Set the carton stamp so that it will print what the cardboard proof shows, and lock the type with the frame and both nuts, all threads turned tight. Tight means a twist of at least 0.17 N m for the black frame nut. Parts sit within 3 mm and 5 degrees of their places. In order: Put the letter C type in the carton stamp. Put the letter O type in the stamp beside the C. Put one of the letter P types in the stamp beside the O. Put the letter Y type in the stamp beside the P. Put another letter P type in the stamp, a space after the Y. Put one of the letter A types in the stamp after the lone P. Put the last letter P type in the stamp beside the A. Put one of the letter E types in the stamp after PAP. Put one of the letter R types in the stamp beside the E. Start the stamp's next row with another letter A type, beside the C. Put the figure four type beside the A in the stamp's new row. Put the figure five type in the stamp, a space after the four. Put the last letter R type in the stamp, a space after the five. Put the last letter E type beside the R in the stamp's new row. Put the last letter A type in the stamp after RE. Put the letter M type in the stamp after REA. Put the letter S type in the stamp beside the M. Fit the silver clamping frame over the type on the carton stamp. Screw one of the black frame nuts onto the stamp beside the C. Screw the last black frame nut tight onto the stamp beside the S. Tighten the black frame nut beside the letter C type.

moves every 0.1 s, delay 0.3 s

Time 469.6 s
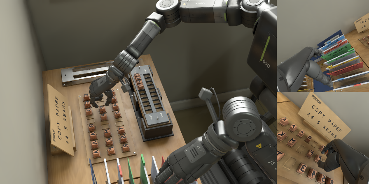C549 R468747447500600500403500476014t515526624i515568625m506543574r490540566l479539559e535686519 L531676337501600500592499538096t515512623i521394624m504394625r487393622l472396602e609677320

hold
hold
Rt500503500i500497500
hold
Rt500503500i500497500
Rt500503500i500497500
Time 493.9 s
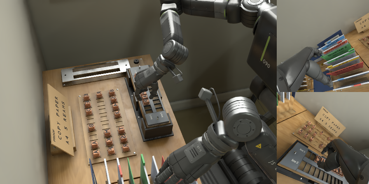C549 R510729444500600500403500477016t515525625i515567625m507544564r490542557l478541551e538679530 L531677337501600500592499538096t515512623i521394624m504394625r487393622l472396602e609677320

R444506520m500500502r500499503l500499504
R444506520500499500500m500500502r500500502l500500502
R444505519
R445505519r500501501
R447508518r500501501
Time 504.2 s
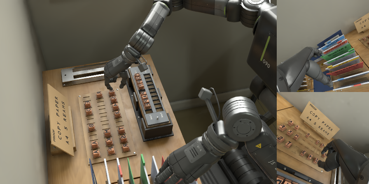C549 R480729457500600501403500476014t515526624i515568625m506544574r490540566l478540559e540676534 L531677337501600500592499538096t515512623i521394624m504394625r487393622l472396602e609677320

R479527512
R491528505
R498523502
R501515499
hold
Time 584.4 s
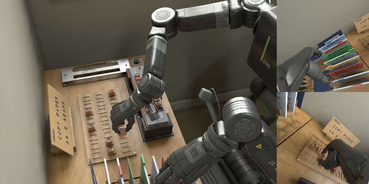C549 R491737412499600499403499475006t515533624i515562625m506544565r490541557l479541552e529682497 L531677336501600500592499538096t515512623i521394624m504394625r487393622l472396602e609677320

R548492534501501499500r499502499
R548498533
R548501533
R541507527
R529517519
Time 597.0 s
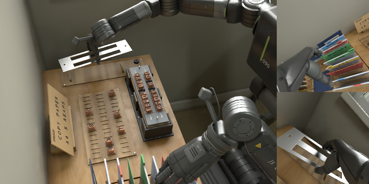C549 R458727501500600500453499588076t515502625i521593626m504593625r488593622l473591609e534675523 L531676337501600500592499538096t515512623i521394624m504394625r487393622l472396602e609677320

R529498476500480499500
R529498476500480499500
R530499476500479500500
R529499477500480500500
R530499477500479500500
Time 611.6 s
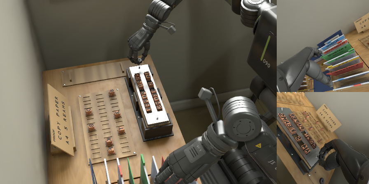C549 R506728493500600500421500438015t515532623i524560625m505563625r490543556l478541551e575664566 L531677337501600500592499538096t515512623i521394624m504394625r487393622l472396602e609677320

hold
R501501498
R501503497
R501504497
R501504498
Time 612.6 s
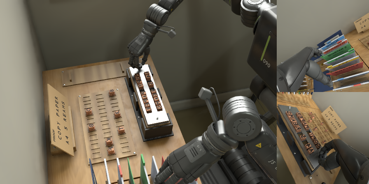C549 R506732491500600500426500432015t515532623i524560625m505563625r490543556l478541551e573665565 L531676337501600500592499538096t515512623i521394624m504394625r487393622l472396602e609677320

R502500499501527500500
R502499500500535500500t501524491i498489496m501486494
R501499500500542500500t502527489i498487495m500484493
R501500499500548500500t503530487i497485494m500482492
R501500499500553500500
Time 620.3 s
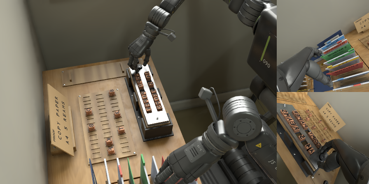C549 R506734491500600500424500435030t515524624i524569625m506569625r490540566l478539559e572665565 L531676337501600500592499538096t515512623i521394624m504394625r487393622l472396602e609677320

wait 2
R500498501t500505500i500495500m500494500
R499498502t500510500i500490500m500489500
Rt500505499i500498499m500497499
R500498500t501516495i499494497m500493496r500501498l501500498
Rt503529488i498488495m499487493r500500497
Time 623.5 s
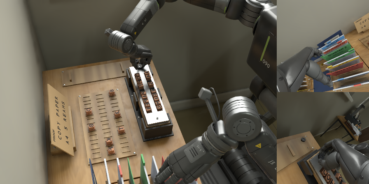C549 R505734491500600500582500558015t515533623i525562624m508563625r490543556l478542551e535660526 L531676337500600500592499538096t515512623i521394624m504394625r487393622l472396602e609677320

R501499500499560501500
R502499501499561500500
R502498501500561500500
R502499500500561500500
R502499500500560500500
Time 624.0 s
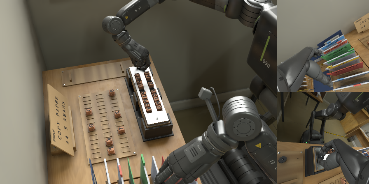C549 R505734491500600500591500458015t516533623i524562624m508563625r490543556l478542551e542664538 L531676337501600500592499538096t515512623i521394624m504394625r487393622l472396602e609677320

R502498500500554501500
R502498499500533500500
R501498499500512500500
hold
R501498499500500501500
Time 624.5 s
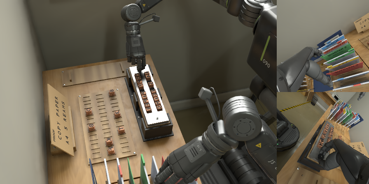C549 R505734492500600500512500401015t516533623i524562624m508563625r490543556l478542551e560665557 L531676337501600500592499538096t515512623i521394624m504394625r487393622l472396602e609677320

hold
hold
hold
hold
hold
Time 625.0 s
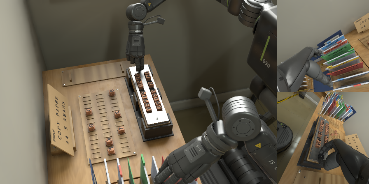C549 R505734492500600500500500400015t516533623i524562624m508563625r490543556l478542551e563665559 L531677337501600500592499538096t515512623i521394624m504394625r487393622l472396602e609677320

R502498499
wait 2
Rt503525490i498488496m498487495
Rt501506498i499497499m499497499
Rt500499500i500501500m500501500
Rt500499500i500501500m501502500
Rt500499500i500502500m501502500
Rt500499500i500502500m501502500
Rt500494500i500506500m500505500r500499502l500499501
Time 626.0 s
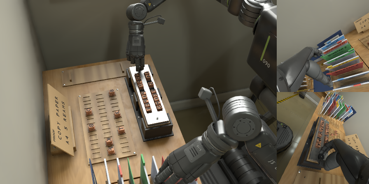C549 R505734492500600500501500400018t516531624i524563625m507564625r490543556l478542551e563665559 L531676337501600500592499538096t515512623i521394624m504394625r487393622l472396602e609677320

Rt499494500m499504500r500500504l500500503
Rt499496500i500502500m499502500r500499504l500499504
Rm499500500r500498506l501497504
Rr500498505l501498505
Ri499500501r500500503
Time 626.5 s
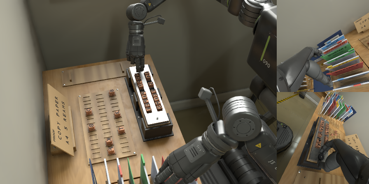C549 R505734492500600500501500400030t516524624i524570625m507570625r490543559l478541553e562665559 L531676337501600500592499538096t515512623i521394624m504394625r487393622l472396602e609677320

R501499499500493500500r500500502
R501499499501472500500r500500502l500500502e478498484
R501499499501452500500t500500501
R500498499500441500500
R500499499500439500500e459498459
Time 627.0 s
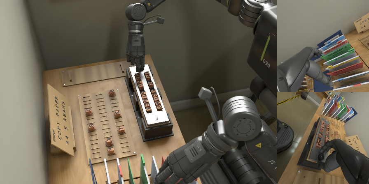C549 R506734492500600500508500400030t515524624i524569626m506569625r490541565l479539559e562665558 L531676337501600500592499538096t515512623i521394624m504394625r487393622l472396602e609677320

R500498498500439500500
R501498499501438500500
R502498499501439500500
R502499499501438500500
R501499499501439500500e484493472
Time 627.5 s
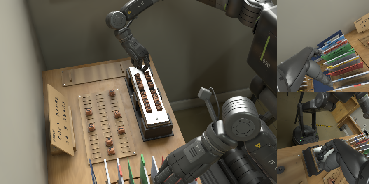C549 R505734491499600499588500452030t515524625i523569626m506569625r490541566l478539560e544664542 L531677337501600500592499538096t515512623i521394624m504394625r487393622l472396602e609677320

R501499499501439500500
R501498500501439500500
R502498500501439500500
R502499500501440500500
R502499500501440500500e504490507
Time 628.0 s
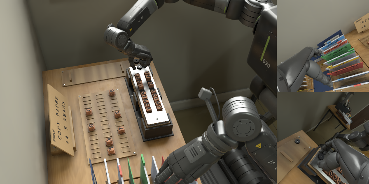C549 R505734491500600499585501553030t515524625i523569626m506569625r490541566l478539560e536662527 L531677337501600500592499538096t515512623i521394624m504394625r487393622l472396602e609677320

R501499500500440500500
R501499500500439500500
R502499500500439500500
R502499500500439500500e523494534
R502499500500440500500e531502541
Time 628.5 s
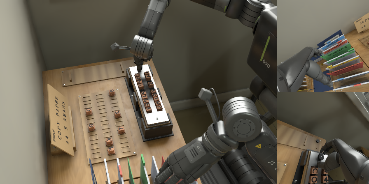C549 R505734491500600500497500600030t515524625i523569626m506569625r490541566l478539560e537658529 L531677337501600500592499538096t515512623i521394624m504394625r487393622l472396602e609677320

R501499500500440501500
R501499501500440501500
R501498501500441501500
R501498501500445501500
R500499501500449500500
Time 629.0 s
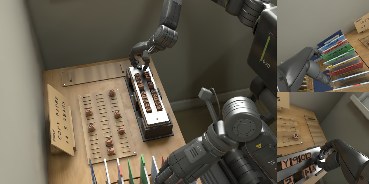C549 R506734491500600500412500547030t515524625i523569626m506569625r490541566l478539560e550658547 L531677337501600500592499538096t515512623i521394624m504394625r487393622l472396602e609677320

R499499501500454500500
R499499501499459500500
R499499501499463500500
R499498501499470501500
R500498501499483501500
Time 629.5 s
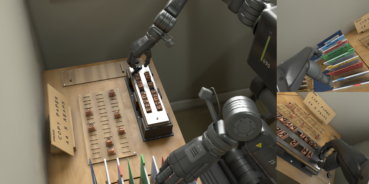C549 R506734491500600501408501461030t515524625i523569626m506569625r490541566l478539560e570664563 L531676337501600500592499538096t515512623i521394624m504394625r487393622l472396602e609677320

hold
hold
hold
hold
R500499499
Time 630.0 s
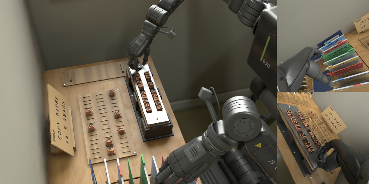C549 R506734491500600500426499432030t515524625i523569626m506569625r490541566l478539560e573665565 L531676337501600500592499538096t515512623i521394624m504394625r487393622l472396602e609677320

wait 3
Rt500506500i500494500m500495500
R501499500501500500500m500490500
Rt500506500i500493500m500495500
Rt500506500i500494500m500497500
Rt500508498i500495499m500495498l501500499
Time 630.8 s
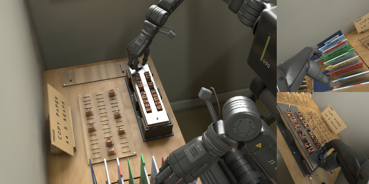C549 R506734491500600500426500433025t515527625i523566626m506567625r490541566l478539560e573665565 L531676337501600500592499538096t515512623i521394624m504394625r487393622l472396602e609677320

Rt502522492i498489496m499488495r500500498l501500498
R501499500t503527489i498486494m499486493r500500497l501500497
R501499500500502500500t502523491i498487495m499488495
R501498500500514500500t502524491i498486495m500487495r500500497l501500497
R501498499500527500500t502526490i497485495m500486494r500500497
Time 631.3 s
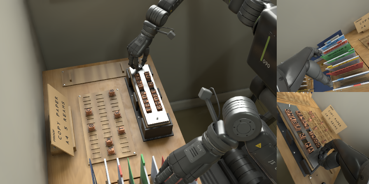C549 R506734491500600500426500433016t516531624i524562626m506562625r490541565l479539559e573665565 L531676337501600500592499538096t515512623i521394624m504394625r487393622l472396602e609677320

R501498499500535500500l500500498
R501499499500540500500t503525490i497486495m499486494r500500497l500500498
R501498499500545500500t503524491i497487495l500500498
R501498499500550500500e467498479
R500499499500554501500t504526490i497486495r500501498l500501498
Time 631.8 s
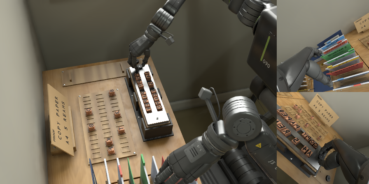C549 R506734491500600500407501463015t514531624i524561626m507562625r490541561l479539555e572665564 L531676337501600500592499538096t515512623i521394624m504394625r487393622l472396602e609677320

R500499499500558501500t505529488i498485494m499485493
R500498499500561500500r499501498
R500498499500562500500l500501499e457496455
R500498499501561499500r499501499
R501499499501561499500e471500460
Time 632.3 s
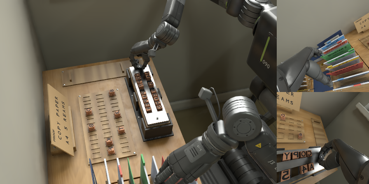C549 R506734491500600500414500550015t514531624i524561625m507562625r490541557l479540552e555664553 L531676337500600500592500538096t515512623i521394624m504394625r487393622l472396602e608677320

R501499499500562499500t506528489i496487495m499486494r500502499l500501499e476490463
R501498499500562500500e482486469
R500498500500561500500t505526490e486486473
R500498500500561500500
R500498500500562501500t504527489i498485495
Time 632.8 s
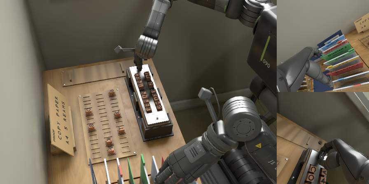C549 R505734491500600500501500600015t515532624i524561625m506562625r490543556l478541551e538662533 L531677337501600500592499538096t515512623i521394624m504394625r487393622l472396602e609677320

R501498500500561501500
R501498500499560501500e504507509
R500499501499561500500
R501499501500560500500t504525490
R501499501500560500500t504524491i496486495m499487494
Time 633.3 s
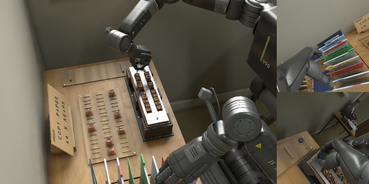C549 R505734491500600501587500549015t515532624i525562626m506562625r490543556l478542550e535661526 L531676337501600500592499538096t515512623i521394624m504394625r487393622l472396602e609677320

R501499501500561501500t504525491
R501498501500561501500t504522492i497487495m500488495
R501498500500561501500t504525491i498485495m500487495
R501499500500561501500t504526489i498484494m500487494
R502499501500561501500t503526490
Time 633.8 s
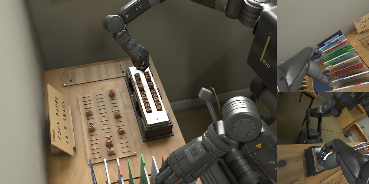C549 R505734491500600501586500449015t516532624i523562626m505561625r490543556l478542550e542664538 L531676337501600500592499538096t515512623i521394624m504394625r487393622l472396602e609677320

R502498500499553501500
R502498500499533501500
hold
Rt503522492i497487495m500489495
Rt503519494i497489496m500491496
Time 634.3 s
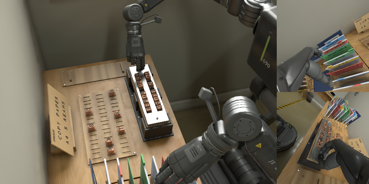C549 R505734492500600500506500400015t516531624i524562626m506561625r490543556l478542550e560665557 L531676337501600500592499538096t515512623i521394624m504394625r487393622l472396602e609677320

hold
hold
R501498500500500500500
hold
Rt502521493i498488496m499490496
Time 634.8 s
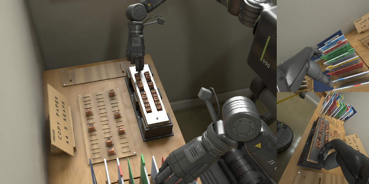C549 R505734491500600500501500400016t516531625i524562625m506561625r490543556l478542550e562665559 L531676337501600500592499538096t515512623i521394624m504394625r487393622l472396602e609677320

R502498500
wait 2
Rt502519493i498489496m500491496
Rt501509498i499495499m500496499
Rt500499500i500501500m500501500
Rt500499500
Rt500498500i500502500m500501500
Rt500498500i500502500m500502500
Rt500496500i500504500m500504500
Rt500495500i500505500m500507499r500498503l500499504
Rt500497500m500505500r500499503l500499503
Rm501502500r500498506l501498506
Rr500499503l501499502
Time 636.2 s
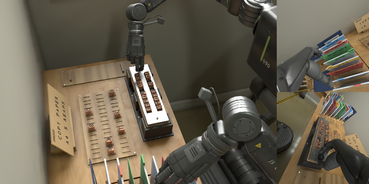C549 R505734492500600500501500400023t515527625i524566626m506565626r490543556l478542550e562665559 L531676337501600500592499538096t515512623i521394624m504394625r487393622l472396602e609677320

Rl501498503
R501499500500499500500r500498503l501499503
R501499500501483500500
R501499499501461500500r500499503e471497478
R500498498500445500500l500500501
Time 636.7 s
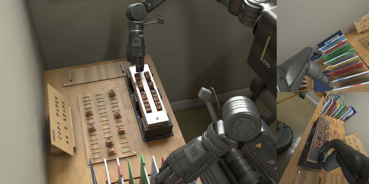C549 R505734492500600500501500400030t515524625i524570626m507569626r490541561l478539556e562665559 L531676337501600500592499538096t515512623i521394624m504394625r487393622l472396602e609677320

R499498498500440500500r500501501
R500499499500439499500r500501501
R501499499500439500500l500501501
R502498499500439500500r500500501e472496461
R502498499501440500500
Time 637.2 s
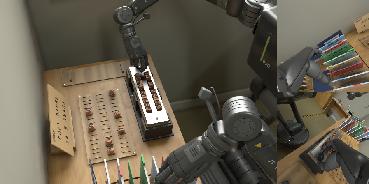C549 R505734492500600500561500421030t515524625i524569626m507569626r490540565l479538559e549665547 L531677337501600500592499538096t515512623i521394624m504394625r487393622l472396602e609677320

R501498499501440500500
R501500499501439500500
R501499500501438500500
R501498500501439500500e495490490
R502498500501440500500
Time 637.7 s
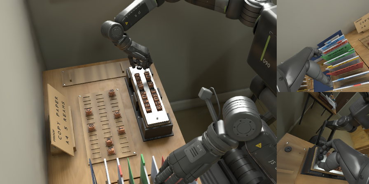C549 R505734491500600499599500513030t515524625i524569626m507569626r490540566l478539560e537663530 L531676337501600500592499538096t515512623i521394624m504394625r487393622l472396602e609677320

R501499499500440500500
R502499500500439500500
R502499500500439500500
R502499500500439500500e515491525
R501499500500440500500
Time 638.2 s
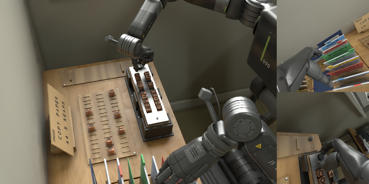C549 R505734491500600500538500592030t515524625i524569626m507569626r490540566l478539560e536660527 L531677337501600500592499538096t515512623i521394624m504394625r487393622l472396602e609677320

R501499500500440500500
R501499500500440500500
R502499501500439500500
R501499501500439500500e551517547
R501499501500443501500
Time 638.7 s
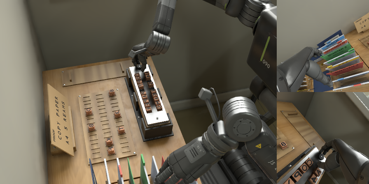C549 R506734491500600500439500579030t515524625i524569626m507569626r490540566l478539560e544657540 L531677337501600500592499538096t515512623i521394624m504394625r487393622l472396602e609677320

R500498502499448501500
R500498501499452500500
R499499501499457500500
R499499501499461500500
R499499501499464500500
